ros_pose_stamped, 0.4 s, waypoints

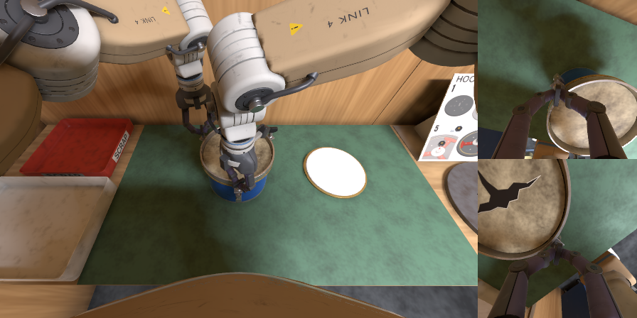R 323 3 175, 0 0 -100, -73 -68 0, 1, tips 0 -9 145, 0 9 146. L 503 113 177, -1 0 -100, 34 -94 0, 1, tips 0 8 145, 0 -9 146. Base. Head 0 53. Camera 96 1 580, 59 0 -80, 0 -100 0
right_pose: {position: {x: 0.3225, y: 0.0026, z: 0.1752}, orientation: {x: 0.918, y: -0.397, z: 0.000, w: 0.001}}
right_gripper: {position: 0.0005}
right_thumb: {thumb_x: 0.0000, thumb_y: -0.0086, thumb_z: 0.1452}
right_index: {index_x: 0.0000, index_y: 0.0086, index_z: 0.1458}
left_pose: {position: {x: 0.5029, y: 0.1126, z: 0.1768}, orientation: {x: 0.985, y: 0.175, z: -0.003, w: 0.001}}
left_gripper: {position: 0.0006}
left_thumb: {thumb_x: 0.0000, thumb_y: 0.0085, thumb_z: 0.1451}
left_index: {index_x: 0.0000, index_y: -0.0088, index_z: 0.1461}
base: {forward: 0.0000, left: 0.0000, turn_left: 0.000}
head: {pan: 0.002, tilt: 0.930}

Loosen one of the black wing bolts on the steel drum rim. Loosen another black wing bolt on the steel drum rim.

right_pose: {position: {x: 0.3202, y: 0.0033, z: 0.1763}, orientation: {x: 0.983, y: -0.181, z: -0.001, w: -0.002}}
right_gripper: {position: 0.0000}
right_thumb: {thumb_x: 0.0000, thumb_y: 0.0294, thumb_z: 0.1162}
right_index: {index_x: 0.0000, index_y: -0.0401, index_z: 0.0995}
left_pose: {position: {x: 0.5032, y: 0.1123, z: 0.1783}, orientation: {x: 0.809, y: 0.588, z: -0.002, w: 0.001}}
left_gripper: {position: 0.0000}
left_thumb: {thumb_x: 0.0000, thumb_y: -0.0280, thumb_z: 0.1161}
left_index: {index_x: 0.0000, index_y: 0.0419, index_z: 0.0978}
base: {forward: 0.0000, left: 0.0004, turn_left: 0.000}
head: {pan: 0.004, tilt: 0.930}
